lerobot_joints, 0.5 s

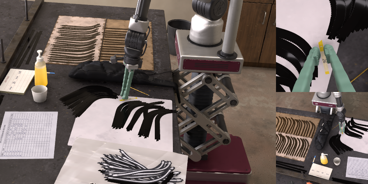R joints -38 45 3 121 142 -9 56, 396 291 31, 11 3 -99, 37 -93 1, 8. Torso joints 191. Camera 400 1936 1037, -3 -86 -52, -100 -1 7
{"j1.pos": -38.2, "j2.pos": 45.4, "j3.pos": 3.0, "j4.pos": 120.5, "j5.pos": 142.0, "j6.pos": -8.9, "j7.pos": 56.0, "grip.pos": 8, "t1.pos": 191.3}

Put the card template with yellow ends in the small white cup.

{"j1.pos": -38.9, "j2.pos": 47.1, "j3.pos": 2.2, "j4.pos": 119.9, "j5.pos": 141.5, "j6.pos": -7.7, "j7.pos": 56.2, "grip.pos": 9, "t1.pos": 191.3}
